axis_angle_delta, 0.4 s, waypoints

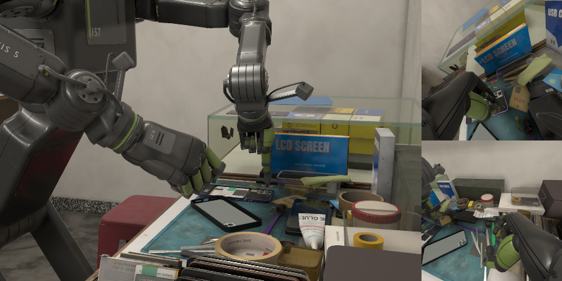R 370 -243 135, 0 65 -76, 100 0 0, 16, tips 17 25 107, 17 69 108, 6 44 74, -10 40 66, -21 39 59. L 429 59 85, 7 5 -100, 14 -99 -4, 1, tips 17 -34 124, 16 -56 126, 6 -45 62, -10 -44 55, -20 -38 54. Base. Camera 609 -901 349, -29 93 -21, 95 30 -1

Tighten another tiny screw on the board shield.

right position: 0.0 0.0 0.0; gripper: 1.6; thumb: 0.0 -0.1 0.0; index: 0.0 0.1 0.0; middle: 0.0 0.0 -0.1; little: 0.0 0.0 0.0
left position: 0.0 0.0 -0.2; rotation: 0.01 0.99 -0.15 0.1; gripper: 0.0; thumb: 0.1 -1.8 -0.6; index: 0.4 1.9 -0.8; ring: 0.0 0.0 0.0; little: 0.1 0.0 0.0
base: 0.0 0.0 0.0
